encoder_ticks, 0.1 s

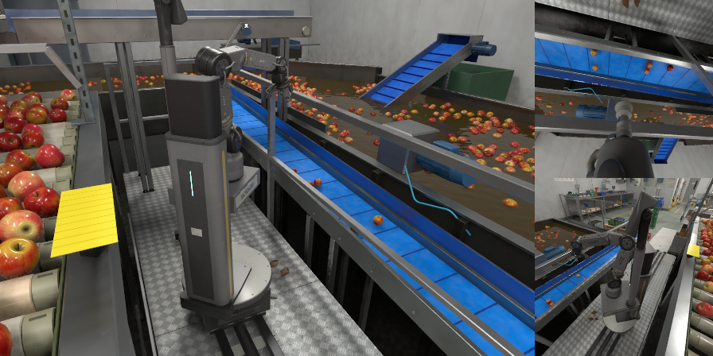R joints -3 -25 -27 125 -19 55 4, 341 -191 1005, 32 -22 -92, 36 93 -10, 40. Torso joints 325. Base. Camera -1154 -620 1395, 85 30 -44, 34 -94 0
2012,1767,1736,3471,1836,2676,2089,40,325,0,0,2048

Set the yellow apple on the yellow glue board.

2012,1765,1738,3462,1837,2686,2088,40,300,0,0,2048
